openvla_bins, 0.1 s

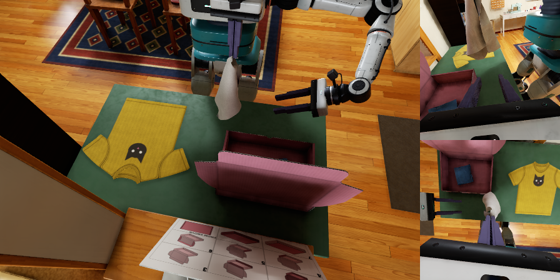R 73 -268 741, 3 55 83, -96 -22 18, 2. L 254 -133 903, -84 8 54, 21 -86 46, 51. Base. Camera 903, -5 -49 -87

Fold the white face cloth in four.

128 128 128 129 135 139 1 128 128 128 128 128 128 101 128 128 128
